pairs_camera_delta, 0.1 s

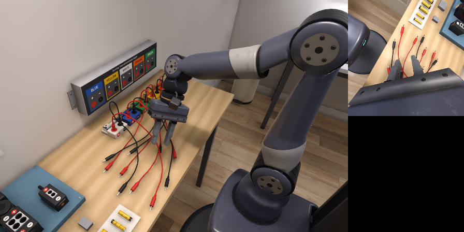R -41 75 679, -26 94 23, -89 -14 -42, 30. Base. Camera 625, 7 -75 -66

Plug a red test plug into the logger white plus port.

position x=-4 y=+33 z=-32 rotation rx=-4.4 ry=+8.1 rz=+0.2 | base forward=+0 left=+0 turn_left=+0.0
